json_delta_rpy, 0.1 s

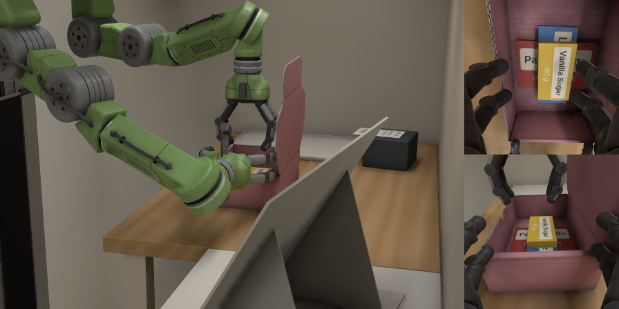R 533 -123 99, 1 100 -10, 100 -1 0, 112, tips 18 -65 147, 18 64 147, -18 64 147, -18 -64 147. L 510 19 105, 0 0 -100, 100 1 0, 67, tips 19 42 146, 18 -41 146, -18 -41 147, -18 42 146. Base. Camera 867 -1421 464, -25 93 -25, 97 26 0

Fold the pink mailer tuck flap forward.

{}
